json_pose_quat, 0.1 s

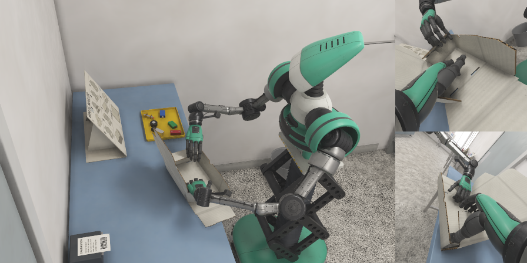R 464 -118 930, 8 27 -96, 23 93 28, 77, tips 19 -4 124, 21 86 125, 3 90 126, -13 85 121, -27 86 109. L 492 65 845, -2 -23 -97, 5 97 -23, 0, tips 64 -96 79, 23 -80 105, 6 -89 112, -14 -78 106, -31 -69 91. Base. Camera 815 1211 2150, -20 -76 -62, -97 23 3
{"right": {"position": [0.464, -0.118, 0.930], "rotation": [0.022, 0.118, 0.983, 0.142], "gripper": 0.077, "thumb": [0.019, -0.004, 0.124], "index": [0.021, 0.086, 0.125], "middle": [0.003, 0.090, 0.126], "ring": [-0.013, 0.085, 0.121], "little": [-0.027, 0.086, 0.109]}, "left": {"position": [0.492, 0.065, 0.845], "rotation": [0.009, -0.024, -0.993, 0.115], "gripper": 0.000, "thumb": [0.064, -0.096, 0.079], "index": [0.023, -0.080, 0.105], "middle": [0.006, -0.089, 0.112], "ring": [-0.014, -0.078, 0.106], "little": [-0.031, -0.069, 0.091]}, "base": [0.000, 0.000, 0.000]}

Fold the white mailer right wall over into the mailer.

{"right": {"position": [0.467, -0.122, 0.922], "rotation": [0.020, 0.110, 0.982, 0.150], "gripper": 0.065, "thumb": [0.015, 0.006, 0.125], "index": [0.021, 0.081, 0.125], "middle": [0.004, 0.085, 0.125], "ring": [-0.013, 0.085, 0.122], "little": [-0.027, 0.088, 0.109]}, "left": {"position": [0.494, 0.068, 0.836], "rotation": [0.018, -0.020, -0.994, 0.105], "thumb": [0.064, -0.095, 0.079], "middle": [0.005, -0.078, 0.112], "ring": [-0.014, -0.078, 0.105]}, "base": [0.000, 0.000, -0.001]}
